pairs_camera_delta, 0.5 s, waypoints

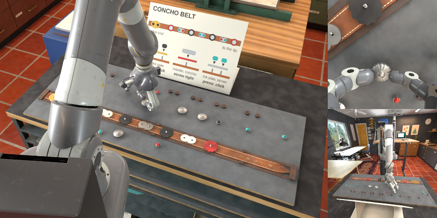R -72 -29 1301, -1 68 73, -51 -63 58, 25, tips 0 -27 159, 30 107 171, 0 21 160, -30 109 169. Base. Camera 958, 1 -69 -73

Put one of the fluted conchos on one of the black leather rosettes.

position x=-24 y=-2 z=-46 rotation rx=-0.3 ry=+2.8 rz=+2.5 grip=-14 thumb thumb_x=+0 thumb_y=+5 thumb_z=-2 index index_x=+0 index_y=-12 index_z=+5 middle middle_x=+0 middle_y=-7 middle_z=-4 ring ring_x=+0 ring_y=-9 ring_z=+5 | base forward=+0 left=+0 turn_left=+0.0
